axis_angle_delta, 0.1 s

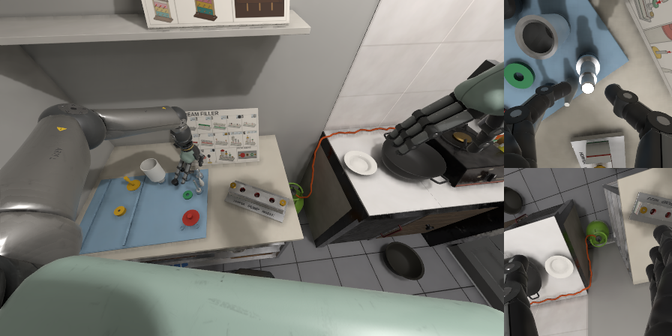R 409 -343 1360, 0 0 -100, 0 100 0, 126, tips 0 -75 145, 23 74 147, 0 74 147, -23 74 147. L 612 343 919, 0 0 -100, 86 -51 0, 35, tips 0 28 145, 23 -103 129, 0 -25 146, -23 -100 131. Base. Camera 129 7 1604, 60 6 -80, 10 -99 0

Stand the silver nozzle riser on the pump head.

right position: 0.0 0.0 0.0; rotation: 0.83 0.56 -0.01 0.1; thumb: 0.0 0.0 0.0; index: 0.0 0.0 0.0; middle: 0.0 0.0 0.0; ring: 0.0 0.0 0.0
left position: 0.1 0.2 -2.1; rotation: -0.72 0.10 0.69 0.7; gripper: 3.1; thumb: 0.0 -0.4 0.0; middle: 0.0 0.2 0.1; ring: 0.0 -0.2 -0.3
base: 0.0 0.0 0.0
